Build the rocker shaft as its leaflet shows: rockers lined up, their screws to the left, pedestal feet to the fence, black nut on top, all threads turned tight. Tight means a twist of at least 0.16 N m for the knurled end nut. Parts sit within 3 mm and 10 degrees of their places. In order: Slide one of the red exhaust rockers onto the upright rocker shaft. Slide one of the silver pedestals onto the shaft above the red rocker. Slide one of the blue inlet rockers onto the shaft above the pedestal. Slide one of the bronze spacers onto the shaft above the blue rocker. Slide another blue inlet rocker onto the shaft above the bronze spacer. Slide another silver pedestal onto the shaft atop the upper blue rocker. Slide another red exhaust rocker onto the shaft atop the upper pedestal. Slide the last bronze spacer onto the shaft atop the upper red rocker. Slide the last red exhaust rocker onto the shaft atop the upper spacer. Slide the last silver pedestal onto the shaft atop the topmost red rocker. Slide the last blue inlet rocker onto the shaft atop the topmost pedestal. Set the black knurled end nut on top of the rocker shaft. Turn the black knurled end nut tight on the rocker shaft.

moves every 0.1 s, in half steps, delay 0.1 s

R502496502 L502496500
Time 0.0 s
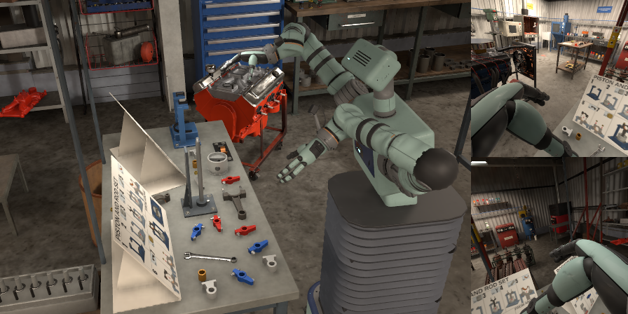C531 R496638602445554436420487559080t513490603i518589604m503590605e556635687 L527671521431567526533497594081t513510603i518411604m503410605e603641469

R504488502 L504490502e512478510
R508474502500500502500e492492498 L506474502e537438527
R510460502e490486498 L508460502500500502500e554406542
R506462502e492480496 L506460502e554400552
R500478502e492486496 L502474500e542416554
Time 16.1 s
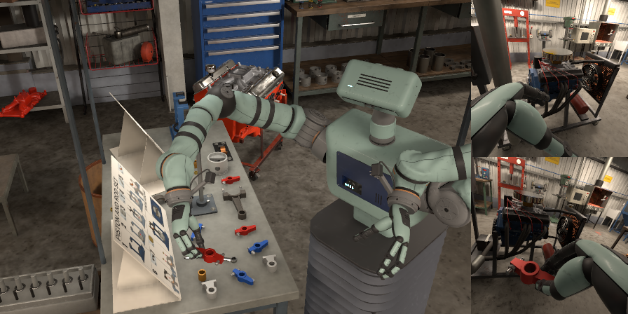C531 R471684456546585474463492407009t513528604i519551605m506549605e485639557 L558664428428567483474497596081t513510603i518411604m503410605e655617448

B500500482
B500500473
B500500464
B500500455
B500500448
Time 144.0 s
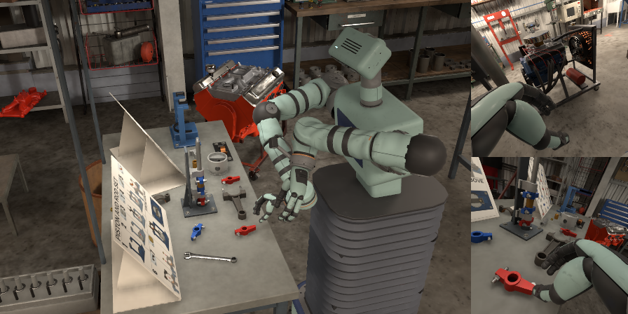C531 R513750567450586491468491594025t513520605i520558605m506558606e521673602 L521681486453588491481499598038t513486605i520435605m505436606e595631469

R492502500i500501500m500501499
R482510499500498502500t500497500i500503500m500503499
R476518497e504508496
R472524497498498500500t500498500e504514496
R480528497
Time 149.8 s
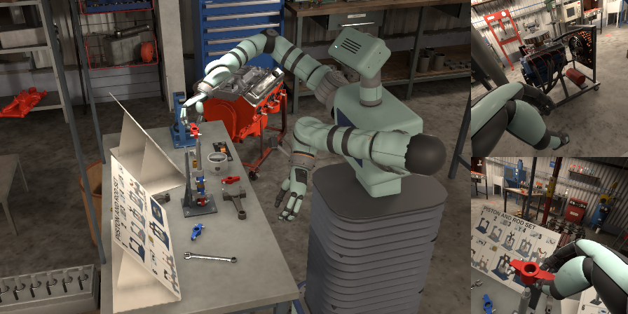C531 R459684605503585448403491480010t514528604i520551605m506551604e529641690 L521681486453588491481499598038t513486605i520435605m505436606e595631469

hold
R504498500
R506500504498500498500
R506504506496500496500
R506504508496500496500
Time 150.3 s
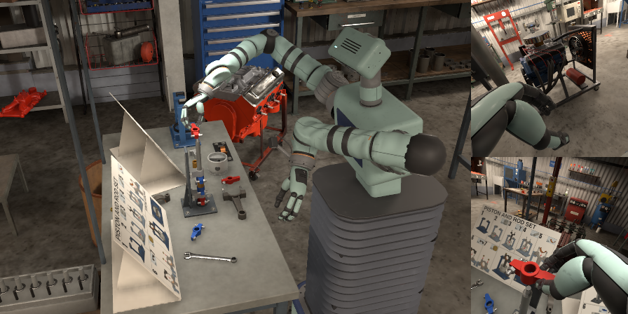C531 R460685605504585447402492480010t514528604i520551605m506551604e529641690 L521681486453588491481499598038t513486605i520435605m505436606e595631469

R506504508496502496500
R508506506496502496500
R506506506
R504506504498500498500
R502508502
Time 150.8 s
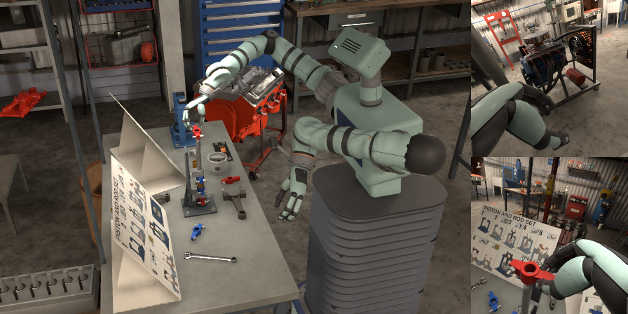C531 R461687607506583444402494481010t514528604i520551605m506551604e530642692 L521681486453588491481499598038t513486605i520435605m505436606e595631469

R502508500
R502508500
R504508500
R504508500t502520492i498488495
R502508500
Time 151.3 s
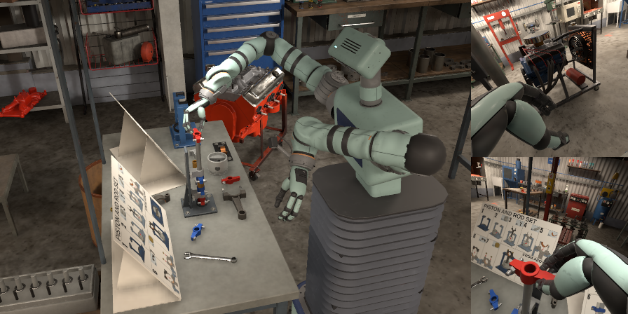C531 R461690607507583444402495481010t514528604i520551605m506551604e529644692 L521681486453588491481499598038t513486605i520435605m505436606e595631469

R502508500
R504508500
R504508500
R502506502
R502508500
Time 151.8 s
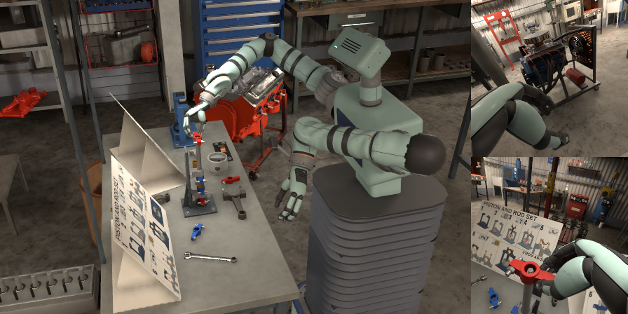C531 R461693607507583444402495481010t513528604i521550605m506551604e529645692 L521681486453588491481499598038t513486605i520435605m505436606e595631469

R502508500
R504504500
hold
hold
R504514500
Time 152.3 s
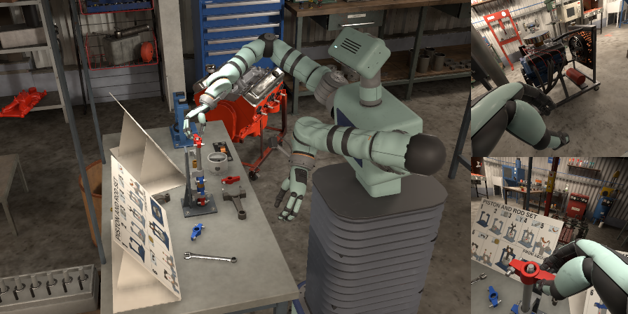C531 R461695607507583444402495481010t513528604i521551605m506551604e528645692 L520681486453588491481500598038t513486605i520435605m505436606e595631469

R504536500
R502556500
R502572502
R504572502
R504562500
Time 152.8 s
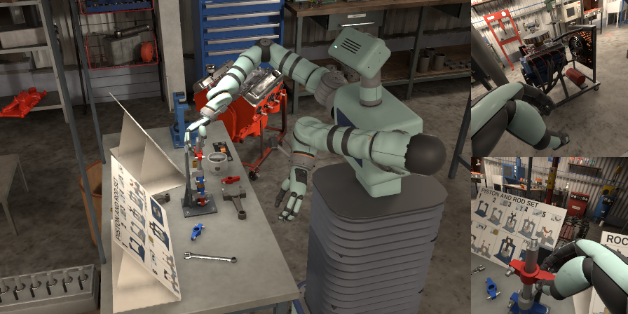C531 R461710607507583444402495481010t513528604i521551605m506551604e525650691 L521681486453588491481499598038t513486605i520435605m505436606e595631469

R502548500
R504534500t503516494i498491497m499494497
R504518500t501505498i499497499m500498499
Rt500499500i500501500m500501500
Rt500499500i500501500
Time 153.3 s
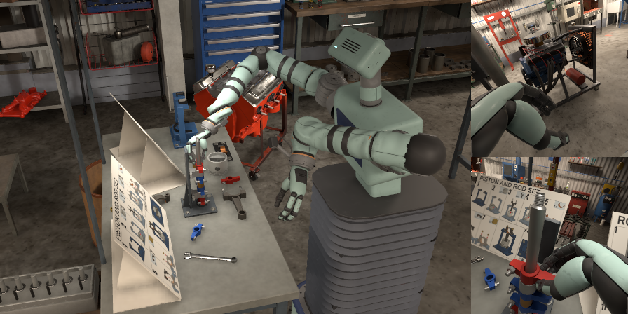C531 R461720607507583444402495481011t513527604i521551605m506551604e523657690 L521681486453588491481499598038t513486605i520435605m505436606e595631469

Rt500499500i500502500m500502500
Rt500498500i500502500m500503500
Rt500494500i500506500m500506500
hold
Rt500496500i499504500
